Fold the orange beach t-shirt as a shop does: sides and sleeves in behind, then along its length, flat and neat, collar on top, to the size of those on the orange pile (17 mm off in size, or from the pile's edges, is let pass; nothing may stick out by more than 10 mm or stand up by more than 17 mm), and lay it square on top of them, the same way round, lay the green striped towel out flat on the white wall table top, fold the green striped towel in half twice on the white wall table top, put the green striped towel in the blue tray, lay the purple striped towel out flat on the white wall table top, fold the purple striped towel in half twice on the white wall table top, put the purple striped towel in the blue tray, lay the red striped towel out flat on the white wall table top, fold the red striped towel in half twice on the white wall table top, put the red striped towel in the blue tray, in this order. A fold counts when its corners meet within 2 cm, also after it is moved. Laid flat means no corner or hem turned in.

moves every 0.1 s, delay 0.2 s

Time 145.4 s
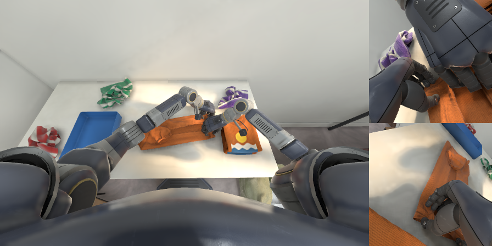C562 R537659321500600500402500483022t515528624i521564625m504564625r488565621l473566609e607604267 L534659347500600501401500483021t515472625i521435625m504435625r487436622l472434609e447611298 E500562

R494502498t500505500i500495500m500497501r500496500l500495500 L493502498t500495500i500505500m500504500r500506500l500505500
R494502498t500506500i500495500m500496501r500496500l500495500 L493502498t500495500i500505500m500505500r500506500l500505500
Rt500507499i500495500m500496500r500496500l500495500 L495502498t500495500i500505500m500505500r500506500l500505500
Rt500508499i500495500m500496500r500496500l500495500 Lt500495500i500506500r500506500l501505500
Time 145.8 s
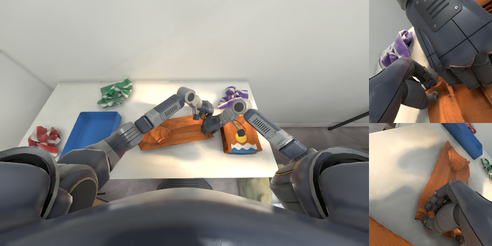C562 R535659321500600500401500483012t515531625i521557625m504558625r488560621l473560609e606604267 L532659347500600501401501483010t515466625i521441626m504440625r487443622l472440609e445611297 E500562

Rt500508499i500495500m500496501r500496500l500494500 Lt500494499i500507499m500505500r500506500l501505500
Ri500494499r500495500l500494500 Lt500492499i500508499m500505500r500505499l500505500
Rt500507499i500494498m500496500r500495500l500495500 Lt500496499i500508498m500506500l500505500
Rt501503500m500495500r500495500 Li500507498m500500499l500504500
